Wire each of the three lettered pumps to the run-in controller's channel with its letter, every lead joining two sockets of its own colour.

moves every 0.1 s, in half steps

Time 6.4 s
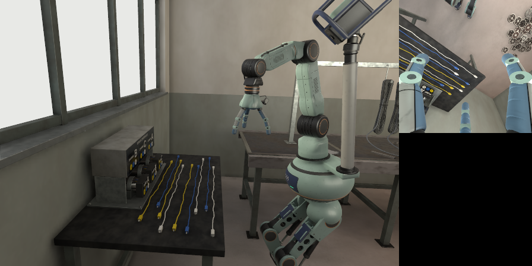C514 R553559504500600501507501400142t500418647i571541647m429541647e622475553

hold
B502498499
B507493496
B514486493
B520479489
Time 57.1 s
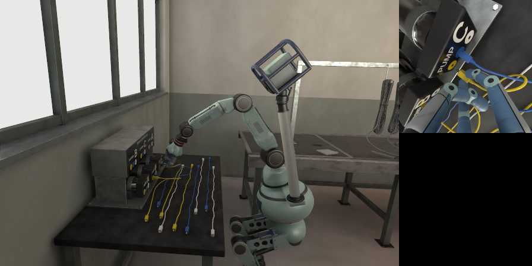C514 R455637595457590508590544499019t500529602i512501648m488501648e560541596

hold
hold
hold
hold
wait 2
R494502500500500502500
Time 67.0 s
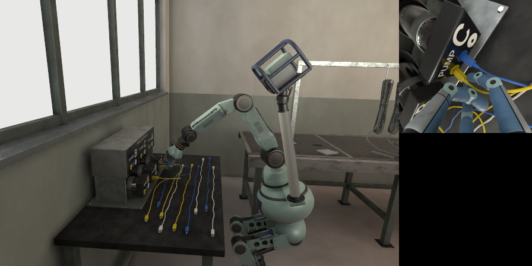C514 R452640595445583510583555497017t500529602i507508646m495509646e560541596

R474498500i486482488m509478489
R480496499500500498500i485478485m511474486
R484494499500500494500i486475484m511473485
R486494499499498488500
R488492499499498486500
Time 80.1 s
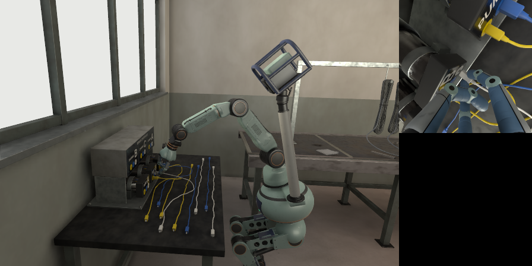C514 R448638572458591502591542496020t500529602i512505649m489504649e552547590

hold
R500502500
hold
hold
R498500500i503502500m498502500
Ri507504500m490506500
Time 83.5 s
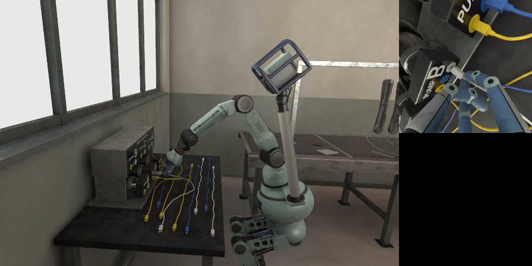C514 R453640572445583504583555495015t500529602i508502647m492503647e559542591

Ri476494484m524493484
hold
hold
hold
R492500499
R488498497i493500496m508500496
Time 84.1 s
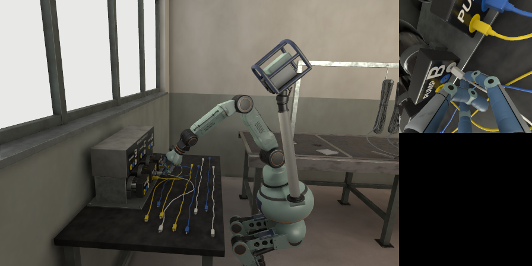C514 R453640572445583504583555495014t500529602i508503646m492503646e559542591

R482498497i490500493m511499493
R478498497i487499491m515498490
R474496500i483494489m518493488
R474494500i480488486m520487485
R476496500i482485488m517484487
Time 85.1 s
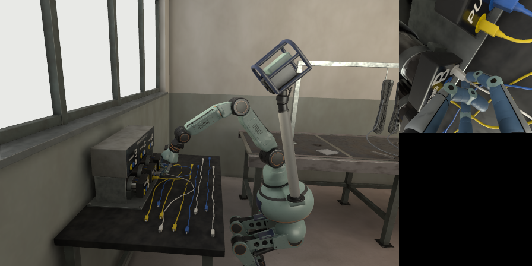C514 R450640572456590503590544494016t500529602i509504645m492504645e554546590

R494500500499498492500
hold
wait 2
Ri510506499m490506499
hold
Ri511506499m489506499
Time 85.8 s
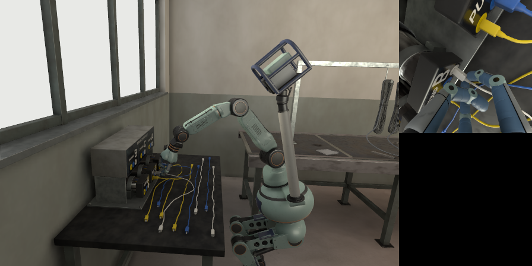C514 R450640572458591503591542495022t500529602i513506644m488506643e553547590

Ri511506499m489506500
Ri503502502m497502502
Ri498500503m501500503
Rm504499503
Ri496499501
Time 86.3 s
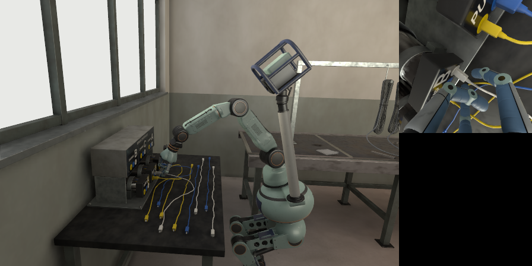C514 R449640572458591503591542495032t500529602i519510646m481510646e553547590

hold
hold
R502494500
R506486500
R514474501500502500500
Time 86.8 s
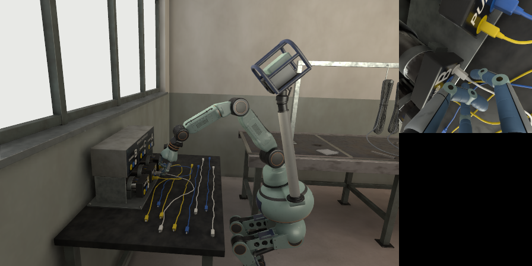C514 R450638572458591503591542494029t500529602i517510646m483509646e554546590

R520468503500504500500
R527468508500510498500
R531474516500518498500
R534482524500526500500
R538492530500532500500
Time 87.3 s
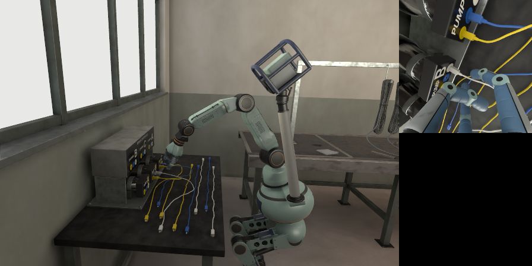C514 R458631576459591509588542480029t500529602i517510646m483509646e561541591

R538498534500536498500
R536498536500536498500
R538498536500536498500
R538498536500536500500
R538500536500536500500
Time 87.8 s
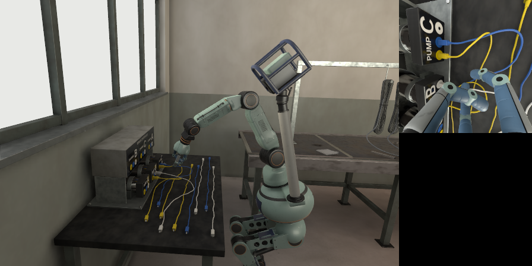C514 R469631586464591522577542452029t500529602i517510646m483509646e567537593

R536500536500536498500
R535500540500538498500
R531502542500538498500
R529504544500536498500
R527504544500536498500
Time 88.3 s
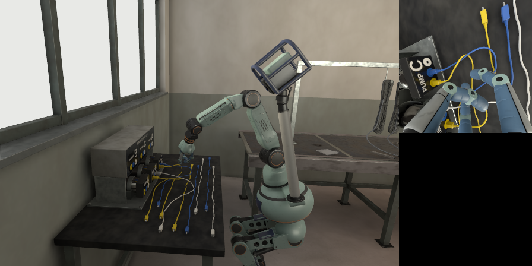C514 R478631598474591532556541428029t500529602i517510646m483509646e570535595

R527504544500538500500
R527506546500538500500
R527506546500536498500
R527504546500536498500
R527504544502536498500
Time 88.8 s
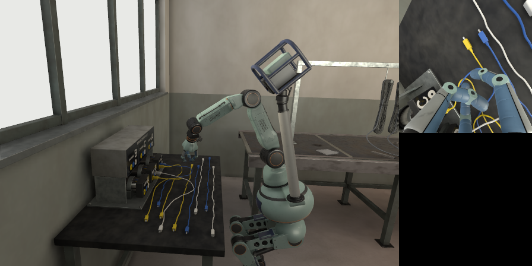C514 R486632610487591538529540413029t500529602i517510646m483509646e571535596

R527506544502536500500
R523510541500538500500
R520514535500536500500
R514520525500532498500
R509524515500528498500
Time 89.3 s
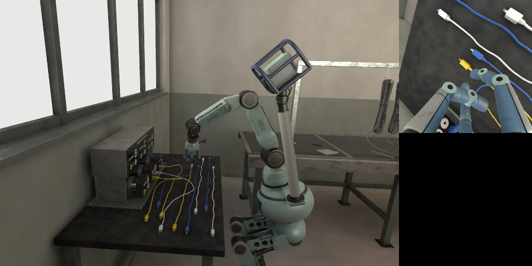C514 R492636619501591540500540409029t500529602i517510646m483509646e568536598

R503520508500520500500
R500516502500512500500
hold
hold
hold
hold
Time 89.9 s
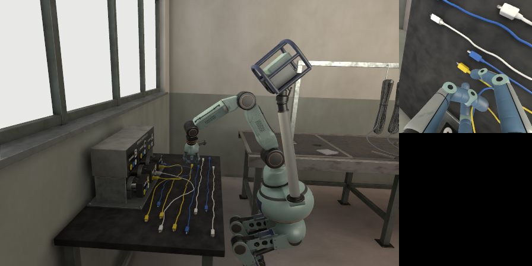C514 R492639620504591540493541409029t500529602i517510646m483509646e565538598

hold
hold
R501508508
R501518516
R502526524500498502500
R502528526
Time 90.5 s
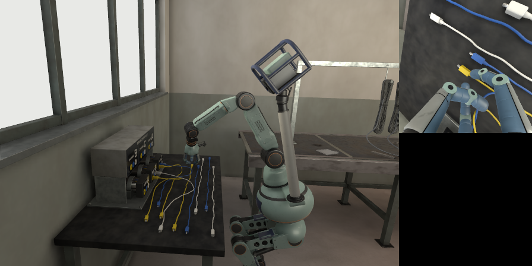C514 R492642623503591540493540409029t500529602i517510646m483509646e564538599

R501524520
R499520510
R500514506
R500510504
hold
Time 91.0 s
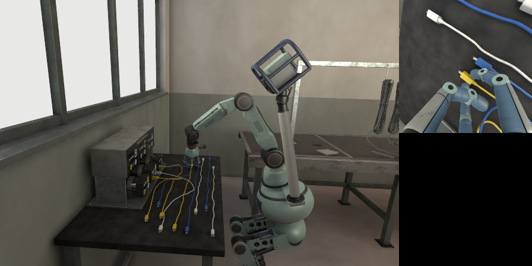C514 R492647626503591540493540409029t500529602i517509646m483509646e562540599

hold
Ri500501501
Ri500501502
Ri500502502
Ri501502502
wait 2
R500502500i502501499m508495500
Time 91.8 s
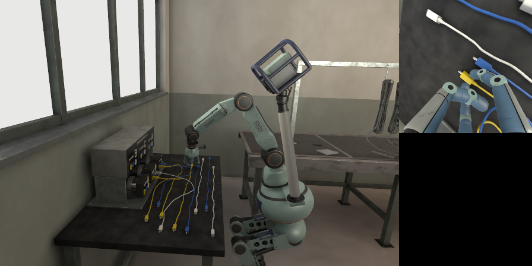C514 R492647626503591540493540409028t500529602i516509648m483509646e562540599

Ri486492496m513493498
Ri484491495
Rm510495497
Rm516495493
Ri490497496m518496492
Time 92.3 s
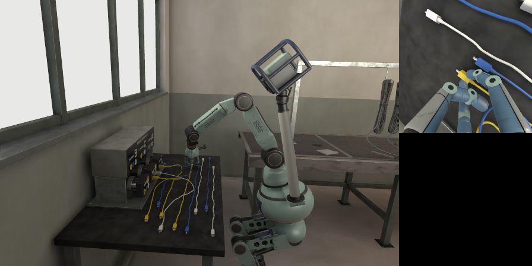C514 R492647626503591540493540409019t500529602i512503648m488502647e562540599

Ri489498496
Rm515499493
Ri486498494m513499494
Rm513500495
hold
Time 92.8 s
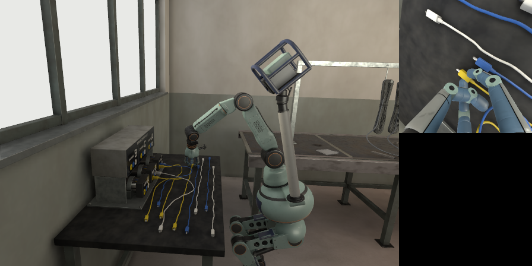C514 R492647626503591540493540409019t500529602i514504649m490501647e562540599

hold
R500494500
R500484498500498500500
R495468492500494500500
R489450487500488500500
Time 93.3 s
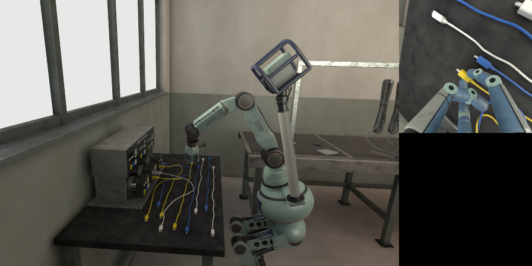C514 R492642625501591540496540409019t500529602i513504649m490501647e564539599

R480432477502480500500
R474422466502474500500
R467418456500470500500
R463420448500468500500
R460426442502468500500
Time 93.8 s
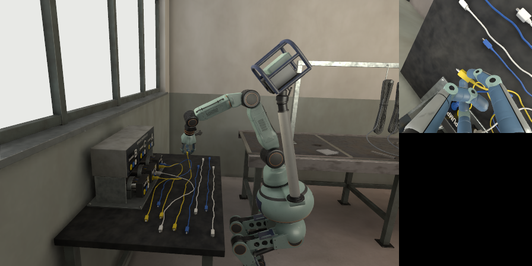C514 R483621614491591540520541411019t500529602i513504649m490501647e570535597

R460434437502466500500
R463448430500466500500
R469462422500468500500
R472480410500468500500
R475496401500466500500
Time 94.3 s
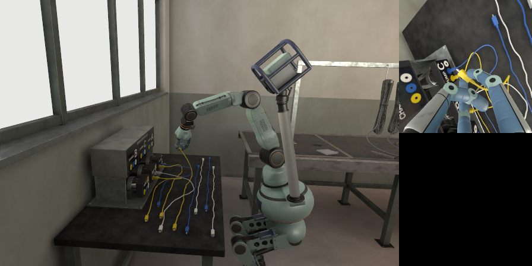C514 R473610593479591536546542422019t500529602i513504649m490501647e569536593

R479504397500466502500
R481506395500466502500
R481506395500466500500
R479508395500466500500
R479510397498466502500
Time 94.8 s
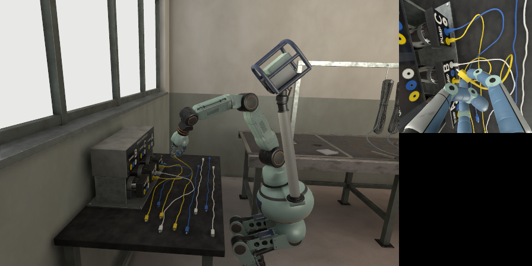C514 R468612564468590529568543441019t500529602i513504649m490501647e564539586

R481516397498466502500
R482526403500466500500
R480534403500466500500
R480540405498466502500
R482544405498466502500
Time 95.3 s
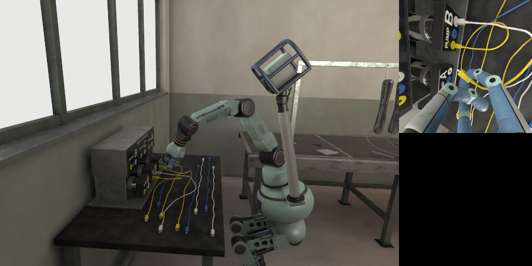C514 R462621537461590517583543465019t500529602i513504649m490501647e558546576

R482546409500466502500
R480546411500468502500
R477546423498468502500
R474546440498470500500
R471542462498476500500
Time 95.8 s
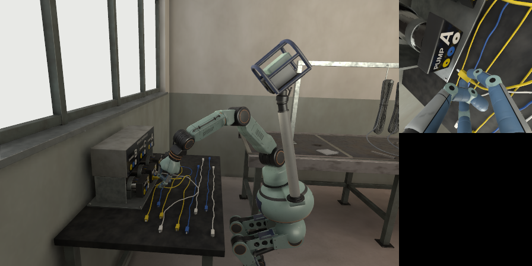C514 R456633516457590505590543490019t500529602i513504649m490501647e551556566

R469536480500482502500
R470524494500490502500
R474514502498496500500
R482506501498498500500
R490500501
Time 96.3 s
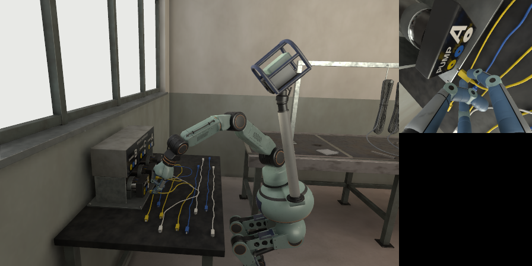C514 R449638515457590502590543496019t500529602i513504649m490501647e546562563

hold
hold
hold
hold
hold
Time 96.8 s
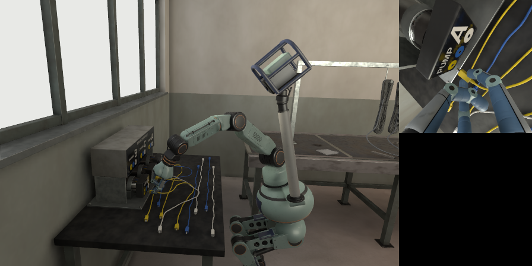C514 R449638515456590502590544496019t500529602i513504649m490501647e545562563

hold
hold
hold
hold
hold
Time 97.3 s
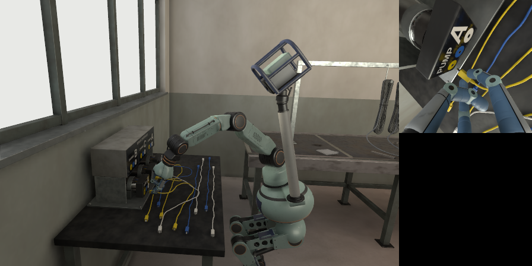C514 R449638515456590502590544496019t500529602i513504649m490501647e545562563

R494502500
R490502501500498500500
R486502501
R486500501
R486500501500500498500
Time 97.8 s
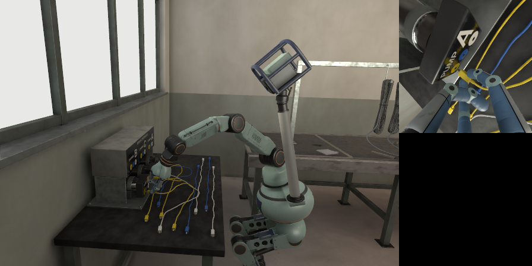C514 R446638515457590502590543497019t500529602i513504649m490501647e544564563

R488498499
R488498499
R488496501
R486498501
R486500501
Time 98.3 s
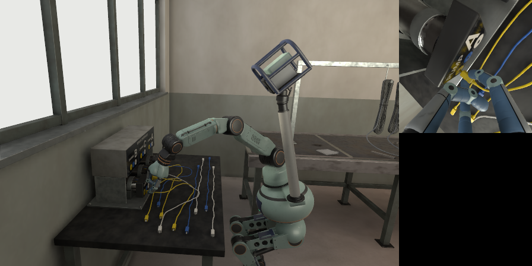C514 R444638515458591502591542497021t500529602i513508649m490505648e542567562

R490502501
R496504502
R500504502
R502504500
hold
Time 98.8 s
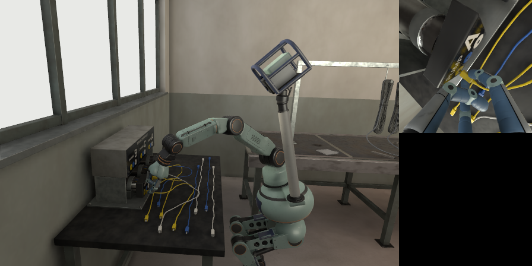C514 R444638515457590502590543497021t500529602i514507649m490504648e542567562

R500502500
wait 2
Ri502501500m494503500
Ri504502500m490506500
Ri505503500m489507499
Rm491506500
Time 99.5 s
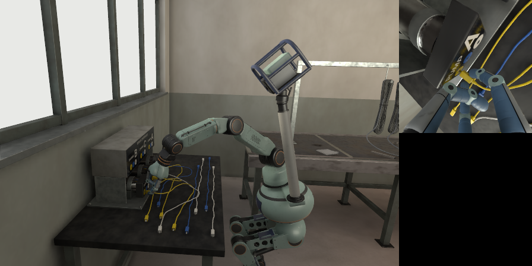C514 R444638515457590502590543497028t500529602i517508649m483508647e542567562

Ri500501499m499501500
Rm503499500
Ri498500498
hold
hold
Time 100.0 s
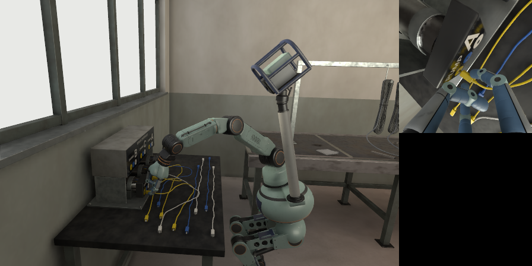C514 R444638515457590502590543497029t500529602i517509647m483509647e542567562

R506502502500500506500i500501499
R512504503501502512500m501500500
R518504503501504516500
R522508503501504518500
R518508503501502514500
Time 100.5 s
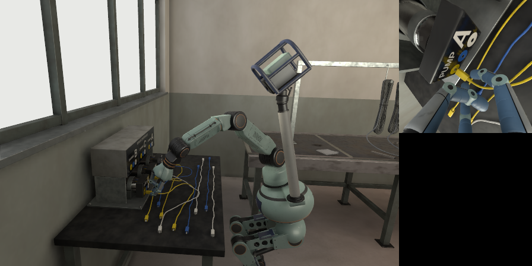C514 R447639516448585503585552496028t500529602i517510646m483509647e547560564

R512506501501502510500
hold
hold
hold
Ri487492498m513493497
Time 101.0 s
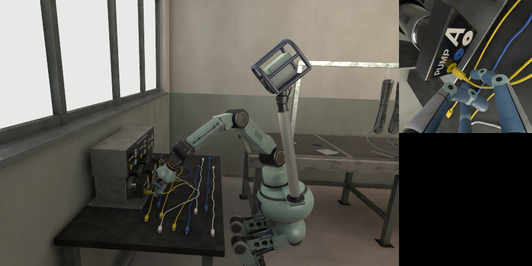C514 R449640516444583504583556495028t500529602i516510646m484509647e548558564

R500502500
hold
R500500500i492496497m508496497
Ri488495494m512495495
Ri483493490m516493491
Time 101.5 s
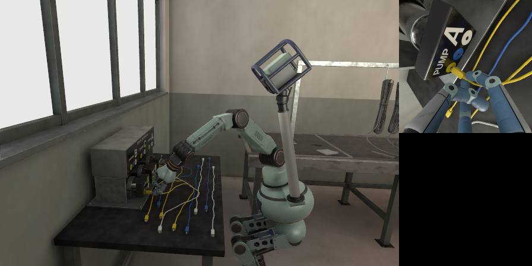C514 R449640516444583504583556495016t500529602i509504647m492504647e548558564

Ri480492487m520492488
Ri477492485m522492485
Ri476493484m524493484
hold
hold
R494498500
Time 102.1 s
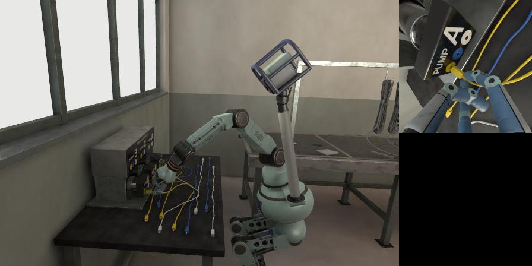C514 R449640516444583504583556495014t500529602i509502646m493502646e548558564

R490498499
R486498497
R480498497
R476498500i491499496m506499497
R472498502i487497494m508497495
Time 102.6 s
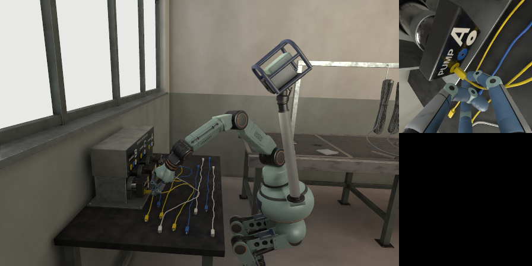C514 R447639515444583504583556495018t500529602i509506647m492507647e547560564

R474500502i483494491m512494493
R476498502i481489489m516487489
R482498501498500500500i482486488m518484487
R484500501498500496500i482483487
R488504501499500488500
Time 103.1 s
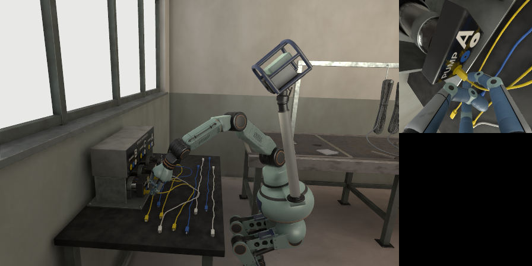C514 R446639515448585504585553495018t500529602i509507647m492508646e546562563

R492504501499500482500
R492504501499498484500
R492502501499498488500
hold
R492500501
